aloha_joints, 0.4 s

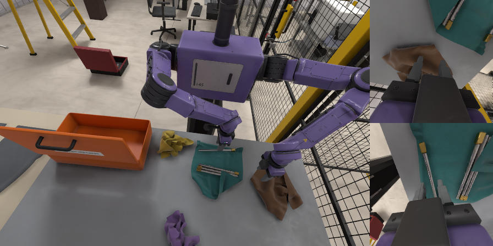R joints 103 -7 61 109 -68 -67 33, 271 85 912, 0 -1 -100, 99 13 0, 32. L joints 125 60 31 123 -70 -69 -7, 404 273 941, 0 0 -100, -99 -17 0, 43. Torso joints 837. Base. Camera 748 -62 1657, -62 -5 -78, -14 99 4
[2.190, 1.039, 0.549, 2.150, -1.228, -1.199, -0.120, 0.45, 1.796, -0.122, 1.061, 1.909, -1.195, -1.173, 0.573, 0.35, 0.837, 0.000, 0.000, 0.000]

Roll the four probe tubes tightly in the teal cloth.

[2.190, 1.039, 0.549, 2.150, -1.227, -1.199, -0.120, 0.45, 1.789, -0.127, 1.054, 1.907, -1.204, -1.167, 0.566, 0.35, 0.837, 0.000, 0.000, 0.000]
